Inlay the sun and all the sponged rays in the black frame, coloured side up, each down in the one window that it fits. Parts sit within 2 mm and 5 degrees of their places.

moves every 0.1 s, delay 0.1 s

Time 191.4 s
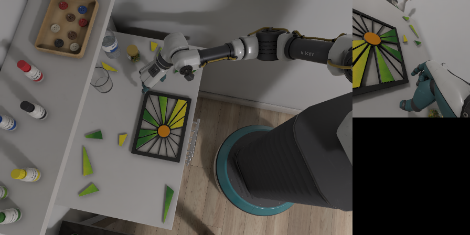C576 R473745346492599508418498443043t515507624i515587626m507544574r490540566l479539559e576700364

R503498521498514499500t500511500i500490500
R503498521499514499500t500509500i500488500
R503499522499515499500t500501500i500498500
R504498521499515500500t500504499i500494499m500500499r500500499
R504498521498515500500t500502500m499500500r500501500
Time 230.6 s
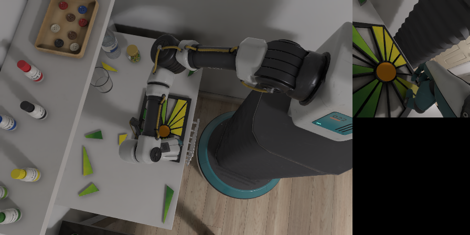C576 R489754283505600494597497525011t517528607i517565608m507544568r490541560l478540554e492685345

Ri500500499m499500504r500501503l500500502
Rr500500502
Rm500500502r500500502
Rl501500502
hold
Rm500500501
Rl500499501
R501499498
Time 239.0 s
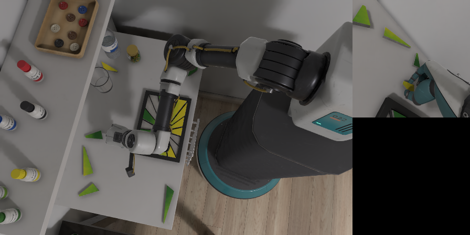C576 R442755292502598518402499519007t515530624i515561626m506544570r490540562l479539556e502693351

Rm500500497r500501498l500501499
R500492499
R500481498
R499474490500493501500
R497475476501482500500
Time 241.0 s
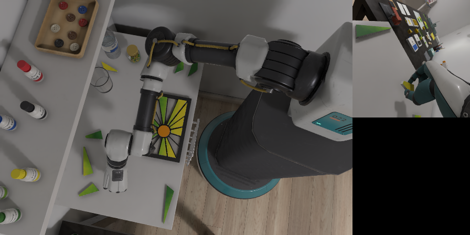C576 R444745253470595493518499402007t515531624i516561626m507545563r490543556l478542551e487675347

R514499501499466501500
R517498503499465502500
R520498506498462502500
R522498511498459501500
R523499514498458501500
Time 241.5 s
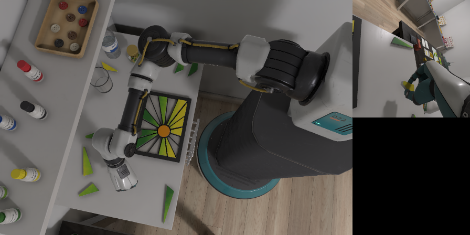C576 R453745254478594473576499435007t515531624i516561626m507545563r490543556l478542551e484672343

R526499518498457501500
R528499522498456501500
R529499527498457500500
R531500530498457500500
R534500534498456499500
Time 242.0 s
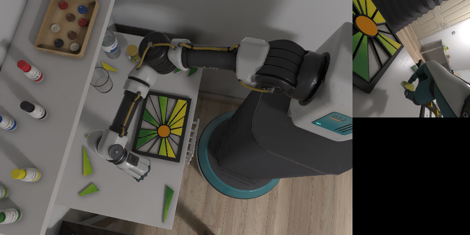C576 R465745263499592461600499495007t515531624i516561626m507545563r490543556l478542551e485675341

R535500537498456499500
R537500541499456499500
R539500544499457499500
R539501544499459499500t502511497
R537503543499463498500
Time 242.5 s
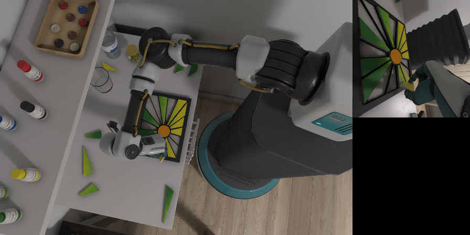C576 R484746283528590467577499564007t515531624i516561626m507545563r490543556l478542551e485669346

R527504532500473499500
R514503516501486499500
R505501505501495500500t502509498i501491497
Rt501506499i500494498
Rt501504499i500495499m500500501r500499501l501500501
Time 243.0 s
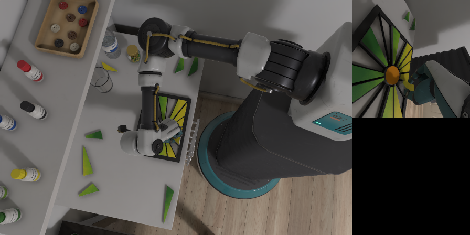C576 R493748294539589477553499585007t515531624i516561625m507545563r490543556l478542551e485667348

Rt501505499i500496499m500499502r500499502l501499502
Rm500499503
R501500500r500499502l500499502
R501502500500499500500
R502505499
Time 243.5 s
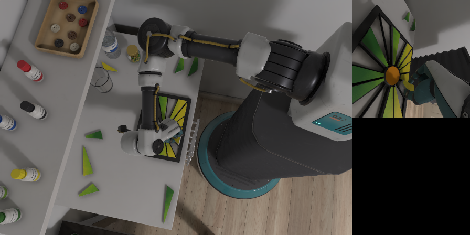C576 R493748294539590478553499585007t516530624i515562626m507544566r490542558l478540553e486669349

R502505499
R501504499
R498502500
R498501501
R498501502t499506498i501493498
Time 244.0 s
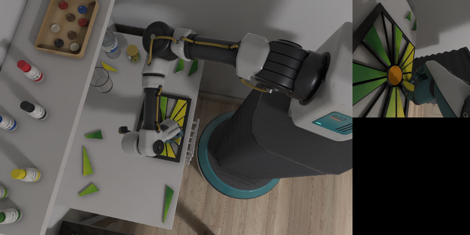C576 R493750294539589478552499585007t516531624i515562626m507544566r490542559l478540553e488673349

R498501501t499507498i501492498
Rt500509498i502491498m500501499r500501499l501501499
Rt501510497i502490497m500501498r500501498l501501498
Rt501511497i502489496
Rt501506498i501493498r500500499
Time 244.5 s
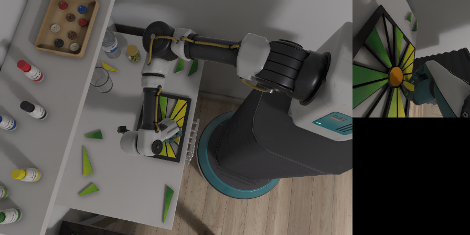C576 R493750294539589478552498585007t515531624i515561626m507545565r490542558l479541552e487673349

Rt500501500i500499500m500499501r500500501l500500501
Rt500498500i500502500
Rt500496500i500504500l500499501
Rt500496500i500505500
hold
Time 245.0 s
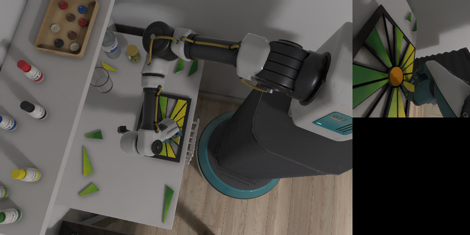C576 R493750294539589478552498585010t515528624i515563625m507544565r490542558l478541553e487673349

Rt500499500i500504501
Ri500504501
hold
Ri500505501
hold
Ri500505501
Ri500505501
Ri500506501
R501496500
R500490498500502500500i500506501
R494486488501511501500m500500502r500499501l500500501
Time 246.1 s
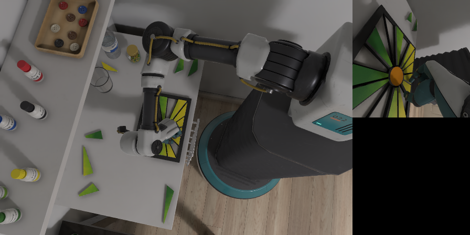C576 R492750294539589478552498585015t515526624i515570626m507544565r490542558l478540553e486670349

R485486474501522502500i500498500m500500505r500498504l500500503
R477490463502533503500i500497499m500500506r500499504
R473495457503540503500i500497499m500500506r500499505
R472497457503543502500m500499503r500500504l500500502
R472498459503544502500i500499500m499500502r500499503
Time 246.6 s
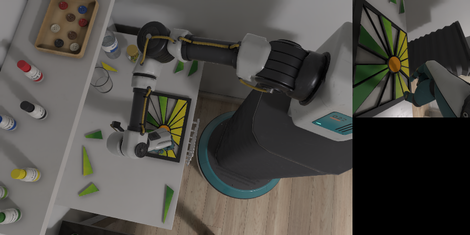C576 R482745279522592467586498551015t515526624i515568625m507543572r490541563l478540556e485671344

R472498462504544502500m499500502r500500502l500500502
R473498464504545501500
R474497468504545500500l501499502
R475497471504544500500l501499502
R476498475504544500500
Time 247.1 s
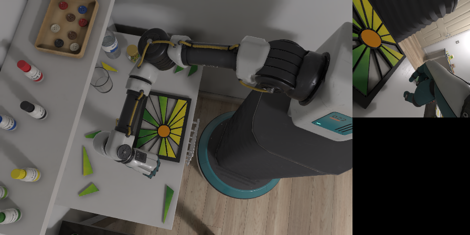C576 R467745262494595468597498478014t515526624i515568625m506543574r490540566l478540559e484672343

R477498477504544499500
R478498481503544498500
R479498484502543498500
R480498488502541498500
R482498490502539498500
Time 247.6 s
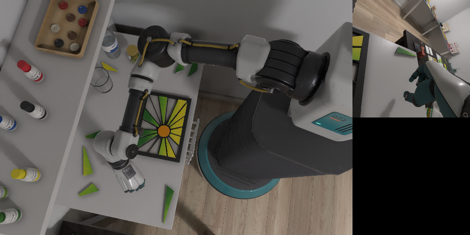C576 R454745253480597485556499417014t515526624i515568625m506543574r490540566l479539560e485672345

R483498493501539498500
R483498496501540497500
R483498499500541497500
R483498502500542497500
R483498506500543497500
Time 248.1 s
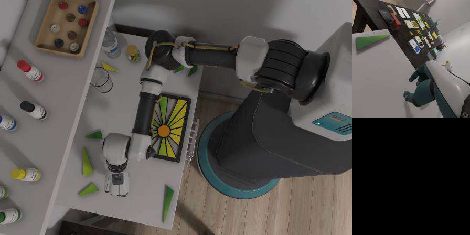C576 R445744251482598501491499400014t515526624i515568625m506543574r490540566l479539560e491683345

R483497510499544497500
R483498513499545497500
R484498517498545498500
R486498521498545498500
R487497524497544498500
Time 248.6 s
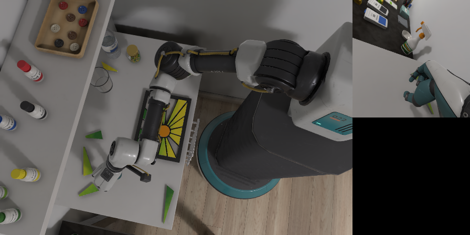C576 R437744257492599508425500434014t515526624i515568625m506543574r490540566l479539560e496692342

R487497528497545499500
R489498532497544499500
R490498535497544500500
R491497539497544500500
R492498539497542501500
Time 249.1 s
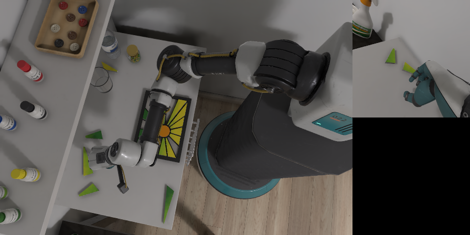C576 R431743274500600503401500512014t515526624i515568625m506543574r490540566l479539560e496692341

R495498534498534501500
R497498525499524501500
R499497513499513500500
hold
hold
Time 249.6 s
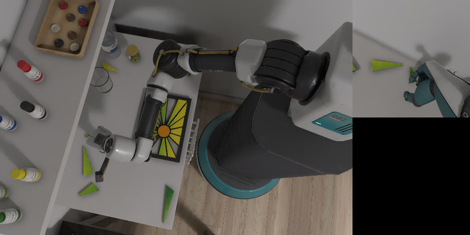C576 R429743285500600499411500546014t515526624i515568625m506543574r490540566l479539560e494688343

hold
R501499500t500498501i499503501
Rt500489502i499513502
Rt500475502i499526501
Rt500467499i500531498
Rt501472496i501524496
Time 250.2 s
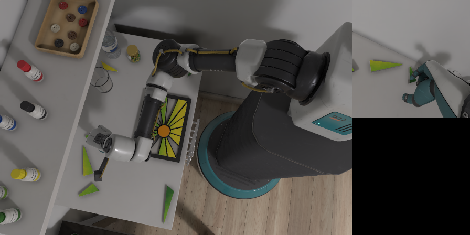C576 R429743285500600500411500546041t514509627i514587628m506543574r490540566l479539560e494688343

hold
hold
Ri500504499
Rt500499500
hold
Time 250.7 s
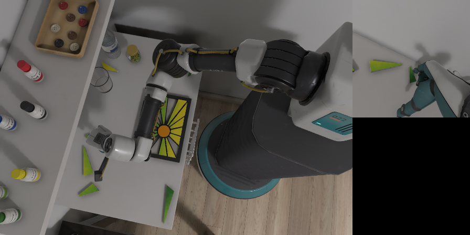C576 R429743285500600500411500546070t515488623i515603625m506543574r490540566l479539560e494688343

hold
R500499501500504501500t500507502i500497501
R497500503500509502500t500512502i500489502
R495502506499515502500t500511501i500487501
R492503508498519502500t500511499i500486497
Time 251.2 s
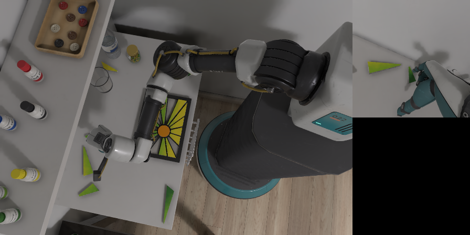C576 R428744286499600500415499553060t515496625i515598626m506543574r490540566l479539560e495691340

R492504509498522503500t500509494i500489491
R491504509499522503500t500511489i501487483
R492504509499522503500t500512484i501489486
R492504508499522504500t500511487i501490491
R492503509500522504500t501512492i501492498
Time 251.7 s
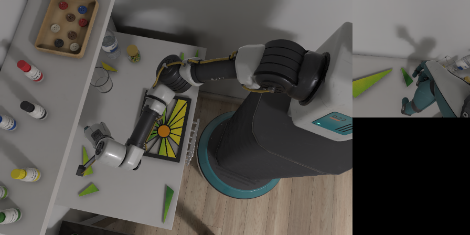C576 R423746290494600498441498580031t516513612i516577609m506543574r490540566l479539560e496697330

R492504509500521504500t500503497i500499499
R492504509500521503500t501505498i501496498m501500498r500500498l500500498
R492506509500521503500t500502500i500498500m501500500r499500500l500499500
R492510508501520503500l500500501
R493513507501518503500t500502500m500500501r500500501l500500501
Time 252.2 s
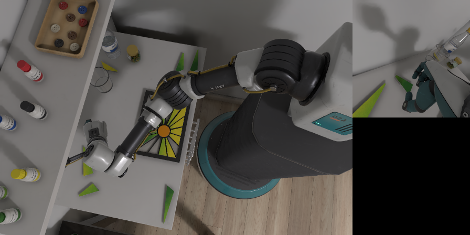C576 R418750295488599501474496596019t517522606i517570607m507543573r490540565l479539559e496698317

R496512504501512503500t500500499i500499499
R499508502500506502500t501503499i501496499m500500499r500500499l500500499
R502504501t501500500i500499500m499500500r500499500l501500500
Rt500502500i500497500m500500499r500500499l501500499
Rt500500501i500502501m500500501r500500501l500500501
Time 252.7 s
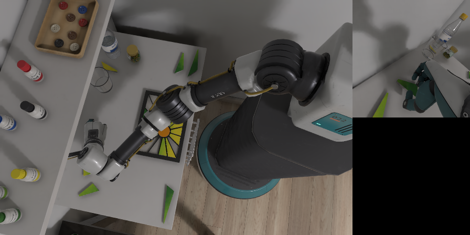C576 R416755297485599503489495599016t517524606i517568607m506543574r490540566l479539559e496698310

R501498500i500502500
Rt500499500
hold
R501500500l501500500
R500503501
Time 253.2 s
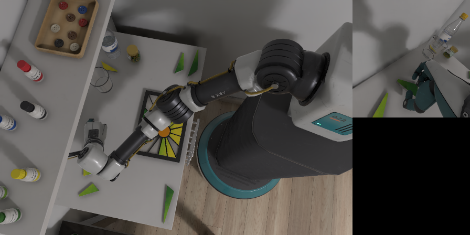C576 R416755296485599503489495599017t517524606i517570607m506543574r490540566l478539560e496698310

R500506501
R501506500
R501504500
R502502500
hold
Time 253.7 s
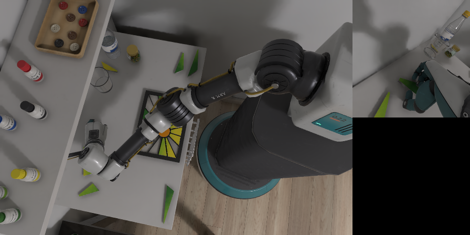C576 R415758297485599503489495599017t517524606i517570607m506543574r490540566l479539560e497699308

hold
hold
Rt500505500i500495500
hold
hold
Ri501495500
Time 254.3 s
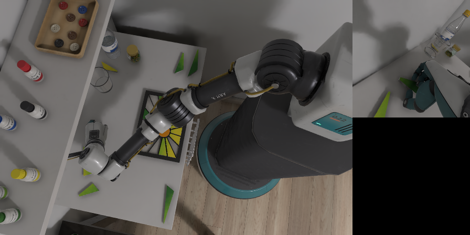C576 R416759297485599503489495599011t517528606i517566608m506543574r490540566l479539560e497699308

Rt500501500
Rt500498500i500499500
Rt500500499i500499499m500500499r500500499l500500499
Rt500503498i500497498m500500497r500500497l500500497
R501498500i501496498l501500497
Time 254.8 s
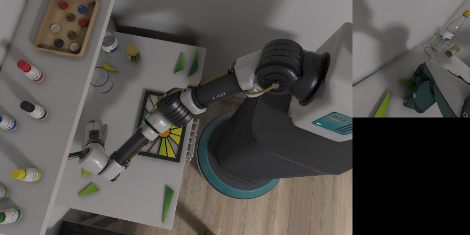C576 R415759297485599503489495599010t517528606i518563607m506543573r490540565l479539559e497699308

Rt501505499i501494498m500500497r500500497
Rm500500497r500500497l501501497
Rt500505498i501493497m500500497
Ri501493497m500500497r500500497
Rt500506497m500500497r500500497l500500498
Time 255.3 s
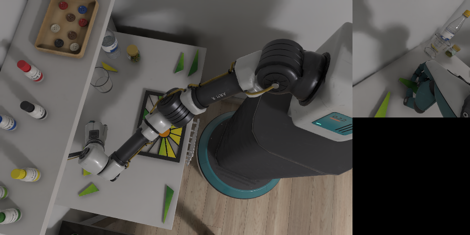C576 R415758297485599503489495599009t518529607i518564608m506543569r490540561l479540555e497699307

Rm500500497l500500498
R502498501m500500497r500501497l500500498
hold
Rm500501498l500501498
hold
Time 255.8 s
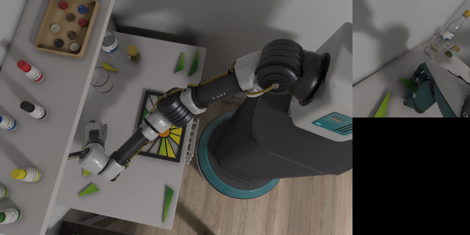C576 R415758297485599503489495599010t518529607i518564608m506544564r490541557l478541551e497699308

Rm500501498r500501499
hold
R502497501
R502488500r499501499l500501500
R502477499500497500500
R503473493500488500500
R505477488501477499500
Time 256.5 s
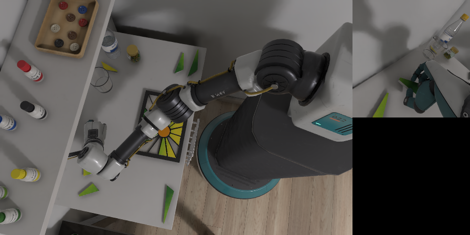C576 R416752296485599503482495598010t518529607i518564608m506545563r490542556l478542551e496698314

R507486481501467498500
R507492478501461498500
R508496476500459499500
R508497476500459499500
R507497475500458499500
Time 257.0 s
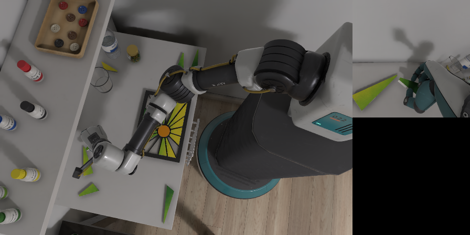C576 R419748285488599496427494568010t518529607i518564608m506545563r490542556l478542551e498699330

R507498475501458499500
R507498475501459499500
R507497475501459499500
R507497475501459499500
R507497475501458499500
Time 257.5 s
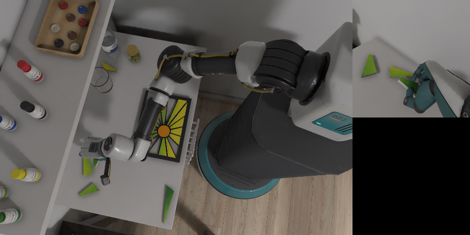C576 R422748272495600492400495503010t518529607i518564608m506545563r490542556l478542551e496691342

R506497475500459500500
R506497475500459500500
R506497476501461500500
R505497477501463500500
R504497480500469501500
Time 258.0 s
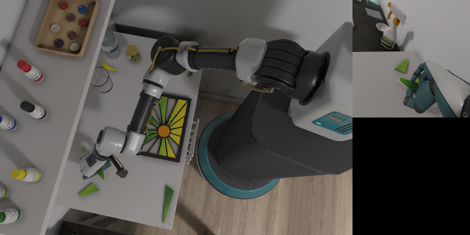C576 R426748260501600493421497438010t518529607i518564608m506545563r490542556l478542551e492685343

R504497484500474501500
R503497490500483501500
hold
hold
hold
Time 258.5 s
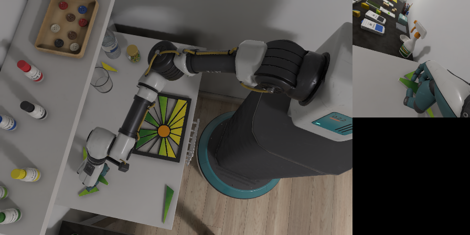C576 R426747256502600493440496420010t518529607i518564608m506545563r490542556l478542551e490685340

B500501498
B498508490
B494519475
B491531459
B489540446
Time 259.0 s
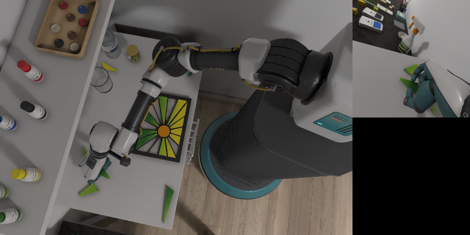C576 R430748267502600493434496425010t518529607i518564608m506545563r490542556l478542551e501685347

B488547437
B488552431
B488552431
B488550432
B489545439
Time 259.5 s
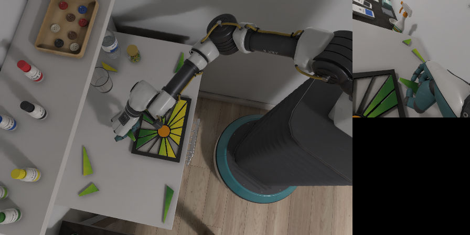C576 R456747304499600493417496444010t518529607i518564608m506545563r490542556l478542551e543685364

Rt499505497i502492496r500501500 B491537450
B492528463
B495516478
hold
hold
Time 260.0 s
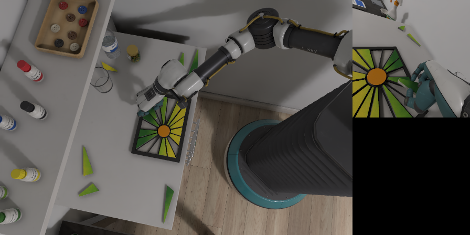C576 R471747319498600493411495454010t517529607i519564608m506545563r490543556l478542551e564685367

hold
hold
hold
hold
hold
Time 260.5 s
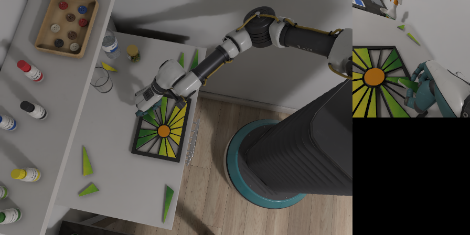C576 R470747318499600493411496454010t517529607i519564608m506545563r490543556l478542551e564685368

hold
hold
hold
hold
R500499494500491500500
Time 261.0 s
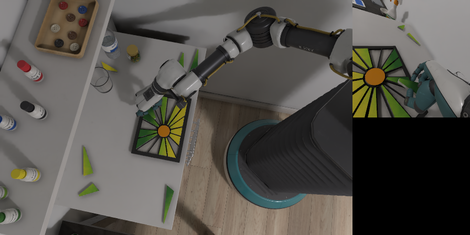C576 R470747319499600493411496454010t517529607i519564608m506545563r490543556l478542551e564685368

R499500489501481500500
R496501484501473501500
R496502481501470501500
R495502479501467501500
R496503479501466501500
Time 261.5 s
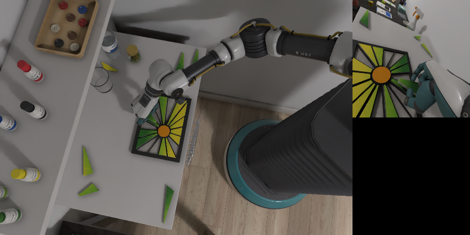C576 R468749312501600494439496421010t517529607i519564608m506545563r490543556l478542551e557689356

R496504479501466501500
R498504484501475501500
R500503491500486500500
R502501498
hold
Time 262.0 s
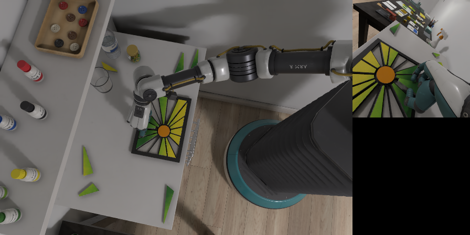C576 R466751305503600495470496405010t517529607i519564608m506545563r490543556l478542551e548689338

hold
hold
hold
hold
R502501500500502501500
R502503500500503501500t501505498i500493497
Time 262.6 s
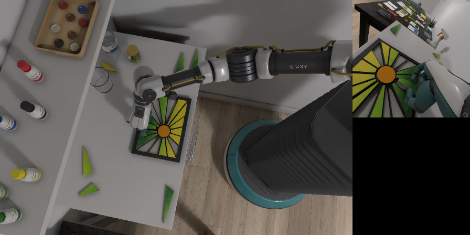C576 R466752305502600495469496405010t517529607i519564608m506545563r490543556l478542551e548689339

R502504500
R502504500500501500500
R503502499
R505500498
R506499498
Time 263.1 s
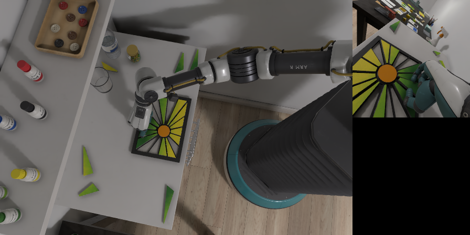C576 R467754305502600495467496406010t518529607i518563608m506545563r490543556l478542551e549690339

hold
R503498500500500499500t500507497i501492497
hold
R501498500499500499500
R501499500499500499500t500505497i501494497
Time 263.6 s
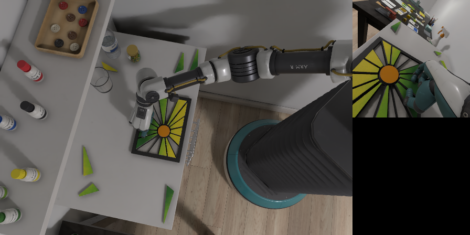C576 R468754305503600495467496406010t518529607i518563608m506545563r490543556l478542551e549690339

Rt500502499i500498499
Rt500499500i500501500
Rt500496501i500503500
R502498499t500494502i500504500
Rt500495501
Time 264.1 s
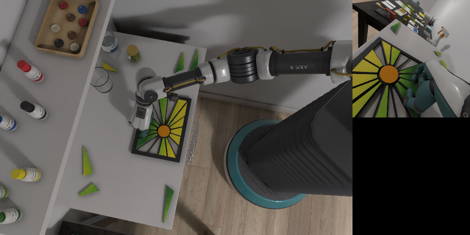C576 R467754305504600494467496406013t518527607i518566608m506545563r490543556l478542551e549690338

hold
hold
Rt499498500
hold
Rt499498500
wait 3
R502493499500501500500
R503487496500502500500t500501500i500500499m500499512r500497510l501497509
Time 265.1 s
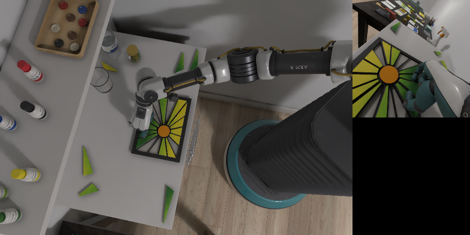C576 R468754305504600494467496406017t517523607i518567608m506545563r490543556l478542551e549690339

R506485485501509501500t501503499m500499508r500498507l501498506
R510488472501517501500
R515492460500523501500t500502500m500500504r500500502l500500502
R517495452500528501500r500500502
R518498447500531501500
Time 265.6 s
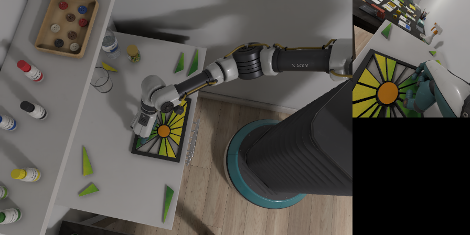C576 R471750293502600495445497417014t517526606i518567608m507543573r490541564l479539558e559699343

R517499445500532502500r500500501l500500501
R516499446500532502500
R516498445501533502500
R517498444501534501500
R518500442502535501500
